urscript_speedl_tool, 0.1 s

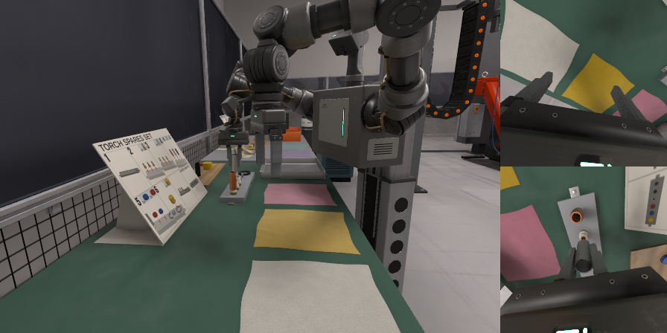R -65 221 1012, 0 100 0, -99 0 10, 25. L 35 133 584, 0 100 0, -22 0 98, 110. Base. Camera 349, -1 23 97, 100 3 0

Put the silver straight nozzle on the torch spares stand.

speedl(in_tool([0.002, 0.000, 0.080, 0.00, 0.00, 0.00]), a=5) # right
rq_move(255) # right
speedl(in_tool([0.000, 0.000, 0.000, 0.00, 0.00, 0.00]), a=5) # left
rq_move(0) # left
set_base([0.000, 0.000, 0.00])
